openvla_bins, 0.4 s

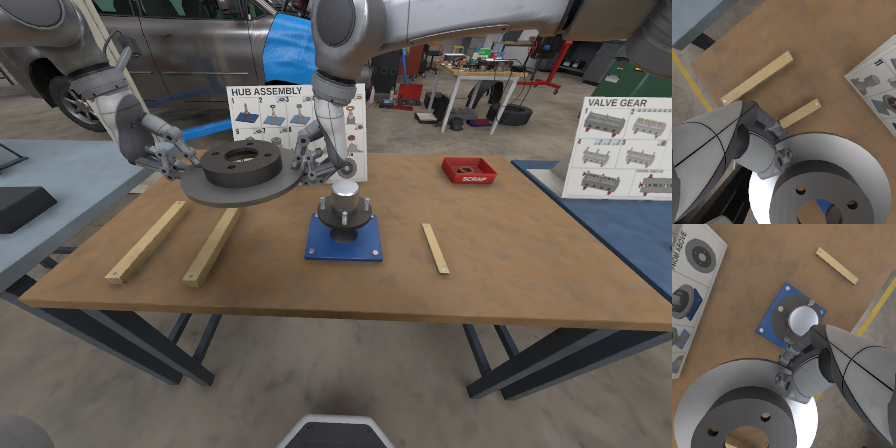R -78 -111 439, -79 40 47, 61 63 49, 3, tips 19 49 129, 27 69 137, 7 67 137, -11 47 60. L -274 -117 443, 79 43 43, 61 -61 -51, 3, tips 19 -49 129, 26 -69 136, 7 -68 137, -11 -47 60. Base. Camera 413, 0 -74 -67

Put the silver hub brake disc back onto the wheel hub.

211 126 130 128 128 128 0 128 128 128 128 128 128 128 128 128 128 128 128 212 126 130 128 128 128 0 128 128 128 128 128 128 128 128 128 128 128 128 128 128 128
